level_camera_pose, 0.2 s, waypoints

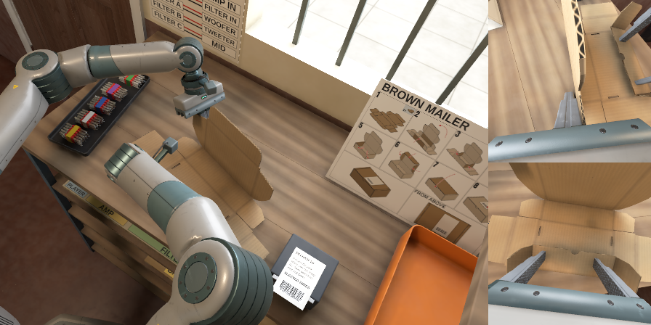R -87 861 449, 26 94 23, 67 0 -74, 120. L -6 869 631, 25 89 -37, -75 -6 -66, 0. Base. Camera 888, 8 83 55, 100 -10 0
R478715362526594523567500426120 L498717408525589463425494434000 B500500500

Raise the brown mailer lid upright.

R479718362526594523566500425120 L499718407528588463425496434000 B500500501
